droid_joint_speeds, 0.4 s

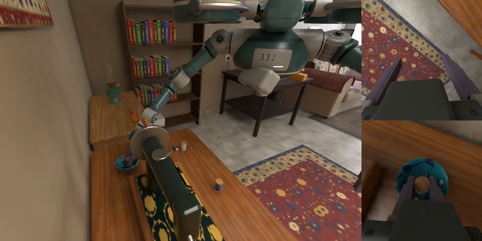R joints 21 47 -36 43 48 -22 25, 381 -509 44, 52 -29 -81, -49 -87 0, 28. L joints 58 46 -55 75 66 -94 22, 397 295 207, 0 0 -100, 0 -100 0, 80. Torso joints 643. Camera 849 -85 577, -82 -30 -48, -34 94 0

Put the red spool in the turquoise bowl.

[0.03, -0.04, -0.02, -0.10, 0.09, 0.05, -0.11, 0.47, 0.00, 0.00, 0.00, 0.00, 0.00, 0.00, 0.00, 0.00, 0.000]
